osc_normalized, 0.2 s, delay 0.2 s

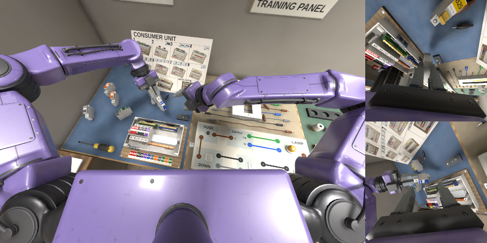R 404 1 212, 39 54 -74, -45 -59 -67, 59. L 478 123 133, -39 -34 -85, 66 -75 0, 16. Base. Head 0 64. Camera 112 0 619, 44 0 -90, -1 -100 0

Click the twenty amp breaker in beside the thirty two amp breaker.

[0.053, 0.062, -0.089, 0.000, 0.000, 0.000, -0.25, 0.005, -0.019, -0.005, -0.056, 0.050, 0.039, 1.00, 0.000, 0.000, 0.000, 0.000, 0.000]
